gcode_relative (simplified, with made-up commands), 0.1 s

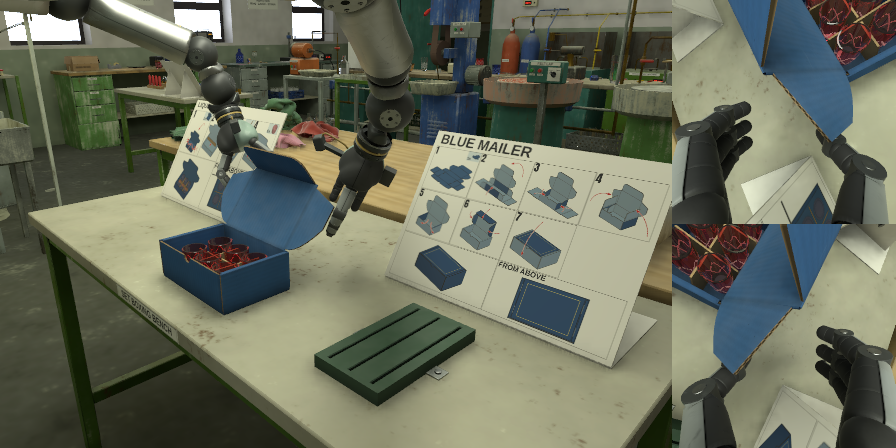R 625 -155 912, 1 50 -87, 83 48 29, 75, tips 0 -48 145, 23 45 147, 0 45 147, -23 45 147. L 631 120 910, 0 -50 -87, -82 50 -29, 75, tips 0 47 145, 23 -45 147, 0 -46 147, -23 -45 147. Base. Camera -26 -822 1220, 65 68 -33, 72 -69 -1

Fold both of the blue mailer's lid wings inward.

T1 G91 G1 X-7.2 Y1.6 Z5.1 A0.0 B0.0 C0.0 S74.9
T2 G91 G1 X-7.0 Y-1.9 Z5.8 A0.0 B0.0 C0.0 S75.5
